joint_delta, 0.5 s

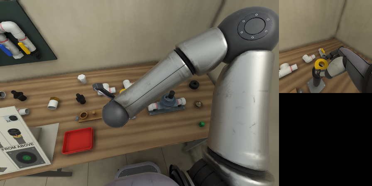R joints 131 17 62 137 71 89 10, 412 -2 211, 54 30 -79, 49 -87 0, 24, tips 14 12 104, 13 60 106, 5 38 52, -8 36 47. Torso joints 822. Base. Head -9 55. Camera 122 -12 624, 56 -9 -82, -16 -99 0

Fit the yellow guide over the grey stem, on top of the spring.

R458466460481449490538485t500516497i502486497m500500500r500500500
